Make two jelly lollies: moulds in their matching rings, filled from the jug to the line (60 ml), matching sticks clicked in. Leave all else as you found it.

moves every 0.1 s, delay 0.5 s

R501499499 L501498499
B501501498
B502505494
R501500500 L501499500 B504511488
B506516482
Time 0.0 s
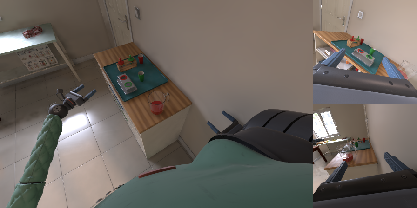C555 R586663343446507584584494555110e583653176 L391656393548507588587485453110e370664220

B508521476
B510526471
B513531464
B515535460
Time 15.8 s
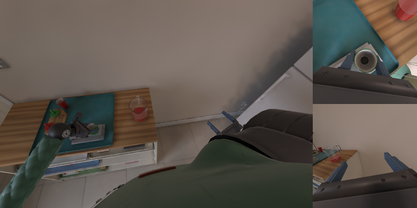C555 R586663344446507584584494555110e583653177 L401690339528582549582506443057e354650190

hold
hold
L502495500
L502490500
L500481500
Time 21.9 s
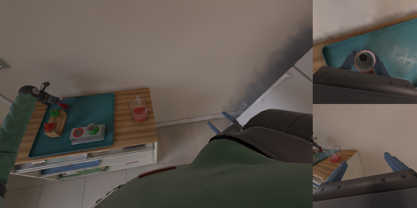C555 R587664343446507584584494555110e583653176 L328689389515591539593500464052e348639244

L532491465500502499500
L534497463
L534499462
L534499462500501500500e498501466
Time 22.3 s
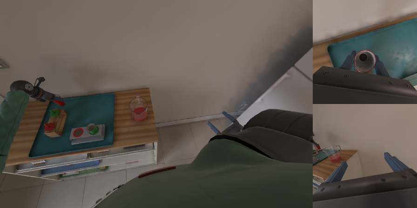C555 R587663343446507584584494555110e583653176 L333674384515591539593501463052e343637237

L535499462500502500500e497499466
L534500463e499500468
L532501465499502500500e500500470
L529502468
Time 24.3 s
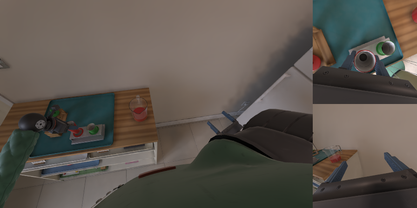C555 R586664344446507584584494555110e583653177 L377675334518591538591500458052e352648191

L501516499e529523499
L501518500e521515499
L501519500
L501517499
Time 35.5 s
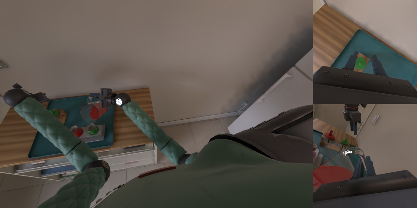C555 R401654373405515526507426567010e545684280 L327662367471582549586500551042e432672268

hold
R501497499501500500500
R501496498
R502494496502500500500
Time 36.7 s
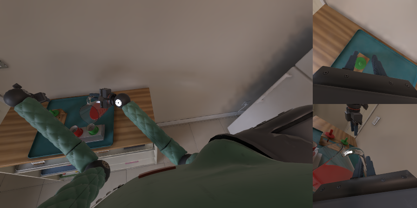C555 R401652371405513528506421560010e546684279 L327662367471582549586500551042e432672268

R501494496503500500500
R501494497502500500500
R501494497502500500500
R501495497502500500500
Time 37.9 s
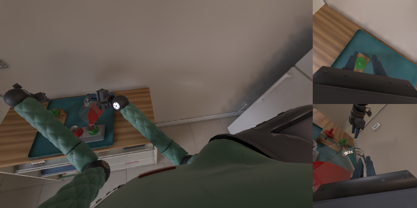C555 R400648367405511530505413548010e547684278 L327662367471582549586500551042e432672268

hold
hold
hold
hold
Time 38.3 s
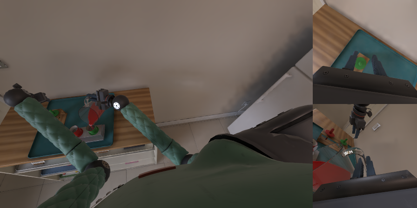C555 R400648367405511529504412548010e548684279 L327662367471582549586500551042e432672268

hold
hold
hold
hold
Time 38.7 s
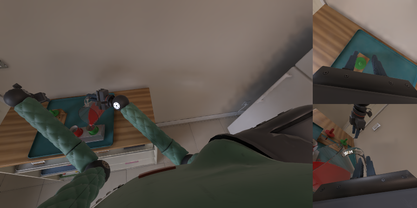C555 R400648367405511529504412548010e548684279 L327662367471582549586500551042e432672268

hold
hold
hold
hold
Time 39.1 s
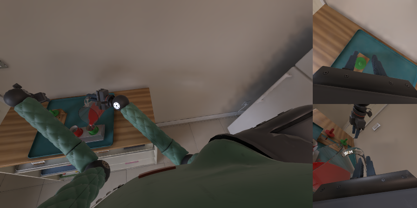C555 R400648367405511529504412548010e548684279 L327662367471582549586500551042e432672268

hold
hold
hold
hold
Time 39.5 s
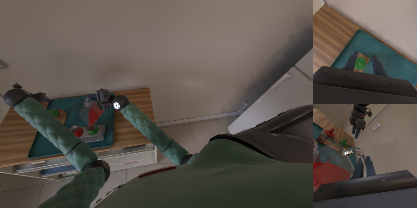C555 R400648367405511529504412548010e548684279 L327662367471582549586500551042e432672268

hold
hold
hold
hold
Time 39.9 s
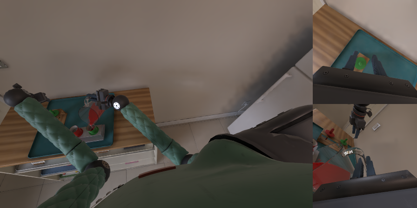C555 R400648367405511529504412548010e548684279 L327662367471582549586500551042e432672268

hold
hold
hold
hold
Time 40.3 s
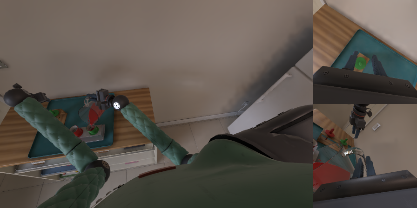C555 R400648367405511529504412548010e548684279 L327662367471582549586500551042e432672268

hold
hold
hold
hold
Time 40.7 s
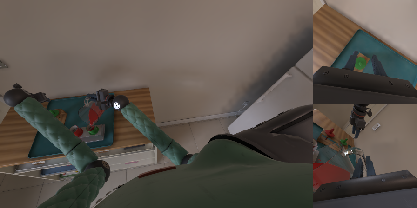C555 R400648367405511529504412548010e548684279 L327662367471582549586500551042e432672268

hold
hold
hold
hold
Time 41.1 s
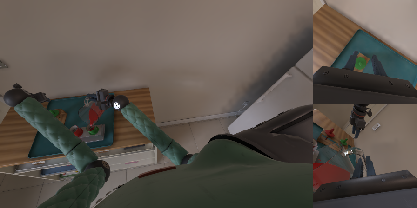C555 R400648367405511529504412548010e548684279 L327662367471582549586500551042e432672268

hold
R501497499
R501497498501501501500
hold
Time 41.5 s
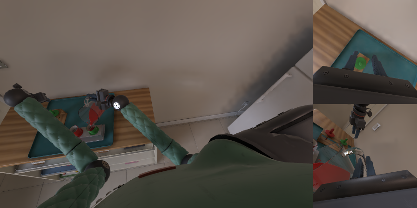C555 R400648367405511529504412548010e548684279 L327662367471582549586500551042e432672268

R501498499500500500500
hold
hold
R502498499
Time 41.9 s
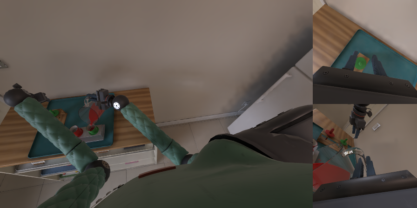C555 R400647367405511529504412548010e548684278 L327662367471582549586500551042e432672268

hold
hold
hold
hold
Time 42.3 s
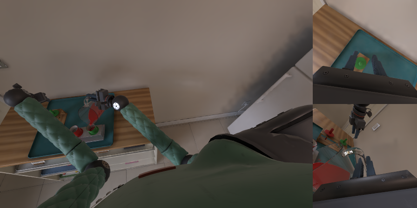C555 R400647367405511529505412547010e547684279 L327662367471582549586500551042e432672269

hold
hold
hold
hold
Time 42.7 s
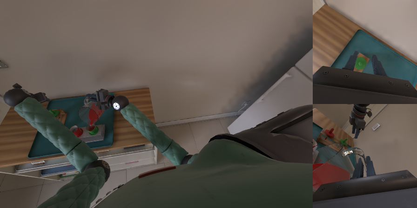C555 R400647366405511529505412547010e548684278 L327662367471582549586500551042e432672268

hold
hold
R502499501499500501500
R502501502497500501500
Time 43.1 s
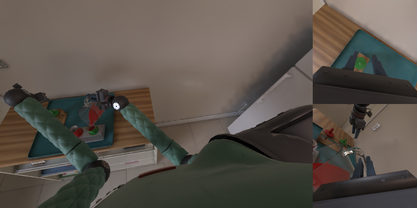C555 R400647366405511529505412547010e548684278 L327662367471582549586500551042e432672268

R502503505494500501500
R502505507492500501500
R502506507492500501500
R503505507492500501500
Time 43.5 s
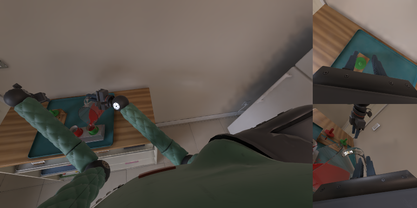C555 R400647366405511529505412547010e548684278 L327662367471582549586500551042e432672268

R503504506493500501500
R502502503496500501500
hold
R501498500499500500500
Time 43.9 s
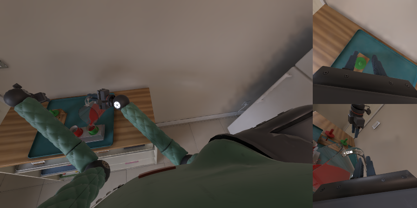C555 R401650369405512528506417555010e546684279 L327662367471582549586500551042e432672268

hold
hold
hold
hold
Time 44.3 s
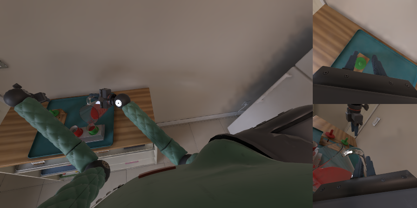C555 R401653371405513527506422562010e546684279 L327662367471582549586500551042e432672268

hold
hold
hold
hold
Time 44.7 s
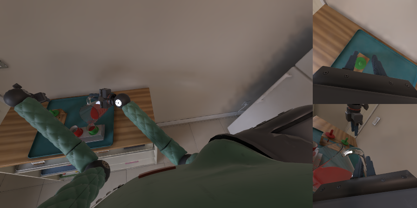C555 R401653371405514527506422562010e545684279 L327662367471582549586500551042e432672268

hold
hold
hold
hold
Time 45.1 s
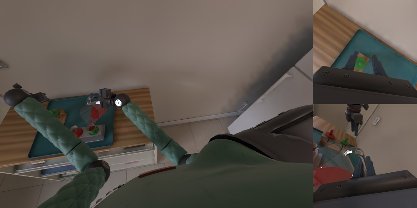C555 R401653371405514527506422562010e545684279 L327662367471582549586500551042e432672268

hold
hold
hold
hold
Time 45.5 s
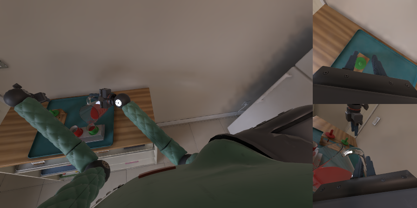C555 R401653371405514527506422562010e545684279 L327662367471582549586500551042e432672268

hold
hold
hold
hold
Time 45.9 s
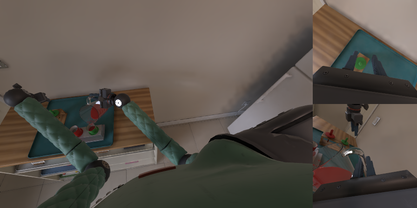C555 R401653371405514527506422562010e545684279 L327662367471582549586500551042e432672268

hold
hold
hold
hold
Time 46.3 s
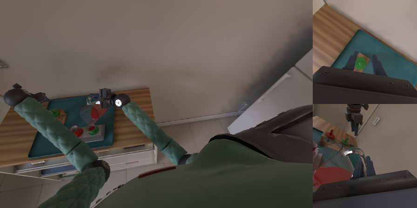C555 R401653371405514527506422562010e545684279 L327662367471582549586500551042e432672268

hold
hold
hold
hold
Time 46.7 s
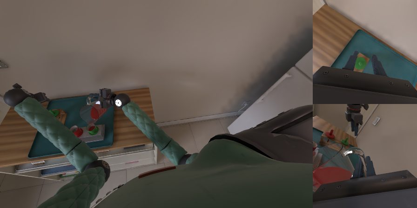C555 R401653371405514527506422562010e545684279 L327662367471582549586500551042e432672268

hold
hold
R500497499
R497496499
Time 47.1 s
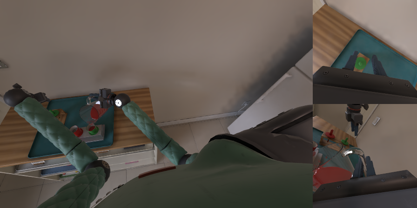C555 R401653371405514527506422562010e545684279 L327662367471582549586500551042e432672268

R491495498
R486495497
R481495496
R477495496
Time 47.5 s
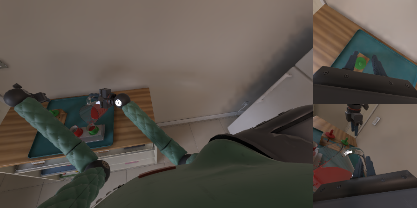C555 R401653371405514527506422562010e545684279 L327662367471582549586500551042e432672268

R476496495
R476497495
R477499496
R480500497
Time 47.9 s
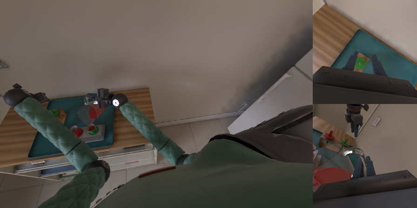C555 R396652371405514527506422562010e539683279 L327662367471582549586500551042e432672268

R483500497
R486500497e488496507
R492500497e496497511
R496500498e501498514
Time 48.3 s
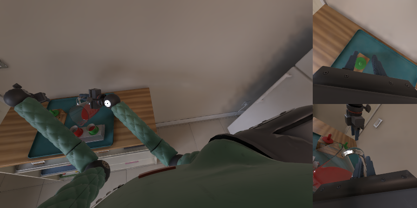C555 R385651369405514527506422562010e530682278 L327662367471582549586500551042e432672268

Re501498512
hold
hold
hold
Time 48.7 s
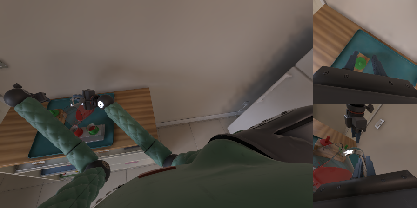C555 R377652368405514527506422562010e526681279 L327662367471582549586500551042e433672268

hold
hold
hold
hold
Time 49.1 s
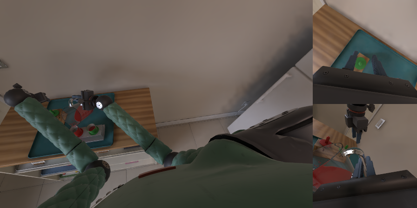C555 R376653368405514527506422562010e526681281 L327662367471582549586500551042e432672268

hold
hold
R501497499
hold
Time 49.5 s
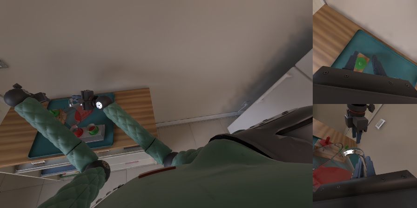C555 R376653368405514527506422562010e526681281 L327662367471582549586500551042e433672268

hold
hold
hold
hold
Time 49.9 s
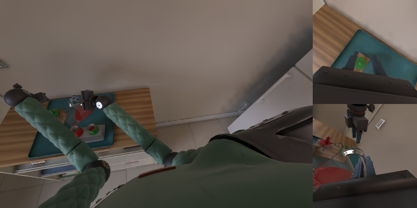C555 R376653368405514527506422562010e526681281 L327662367471582549586500551042e432672268

hold
hold
R502498500 L507498496500502500500
R502497502 L513497491500505500510
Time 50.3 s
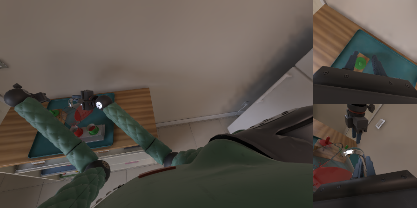C555 R376653368405514527506422562010e526681281 L327662367471582549586500551042e432672268

R502497504 L522497484500510500500
R502497506 L531497479499515500518
R503496509 L535498477499516500500e504511475
R503496511 L537499475499517500507
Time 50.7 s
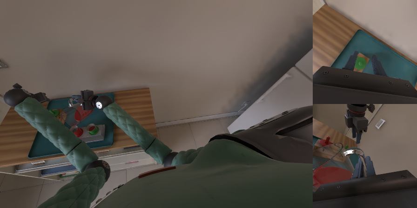C555 R376653368405514527506422562010e526681281 L327662366471582550586500551042e433672268

R503497511 L536502475499517499500
R503497512 L537505474499518499511
R503497511 L536507475500518500500e505509470
R503497508 L536508476500518500500e504509469
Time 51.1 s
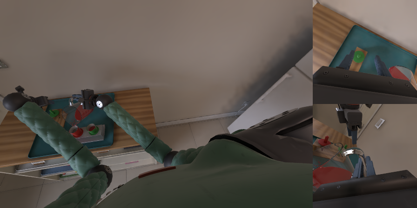C555 R376652370405514527506422562010e526680284 L338662359480582553594501535060e437676259

R502496506 L534510476499518499500e502507472
R501497502500501501500 L531509478499518499500e500506475
R502497501 L528510480499517499500
L526511482499517500500
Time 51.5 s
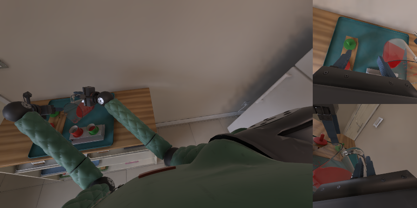C555 R377652376405514527506422562010e527679289 L353664349493583556599501511078e441681246

L524510483500514500500
L522509484500510499500
L517506488500505499500
L511503492500502500500
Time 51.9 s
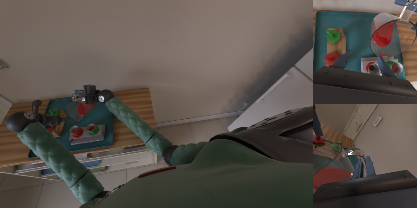C555 R377652378405513527507422562010e526679290 L365667340507583555599500488078e442683236

L506501496
hold
L501499500
hold
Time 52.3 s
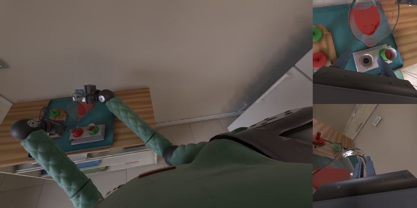C555 R377652378405513527507422562010e527679290 L376673333518584552594500467078e446685225

hold
hold
hold
hold
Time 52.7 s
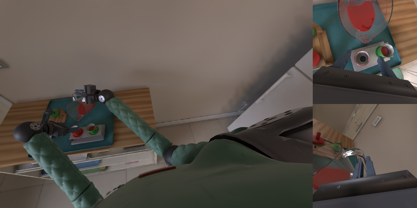C555 R377652378405513527507422562010e526679290 L377674331519584552594500466078e447685224

L503498500
hold
L503498500
hold
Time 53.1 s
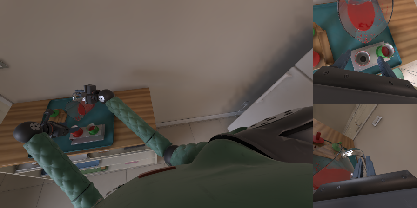C555 R377652378405513527507422562010e526679290 L377674331519584552594500466078e447685224

hold
hold
hold
hold
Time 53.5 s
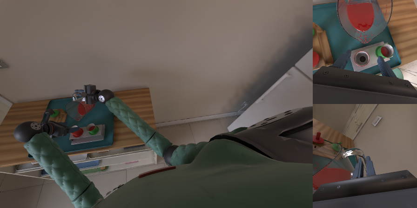C555 R377652378405513527507422562010e526679290 L378674332519584551594500466078e447685224

hold
hold
hold
hold
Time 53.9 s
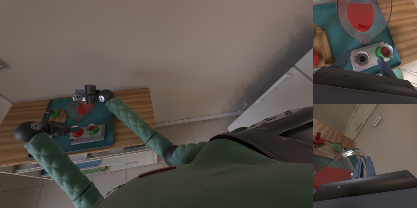C555 R377652378405513527507422562010e526679290 L378674332519584551594500466078e447685224

hold
hold
hold
hold
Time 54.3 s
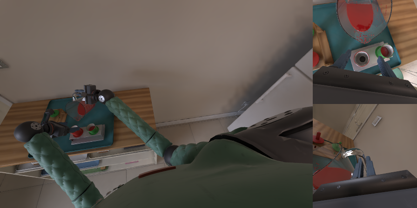C555 R377652378405513527507422562010e526679290 L378674332519584551594500466078e447685224

hold
hold
hold
hold
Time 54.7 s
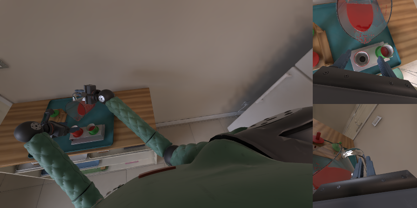C555 R377652378405513527507422562010e526679290 L378674332519584552594500466078e447685224

hold
hold
L501503500500501500500
L501509500500502500500
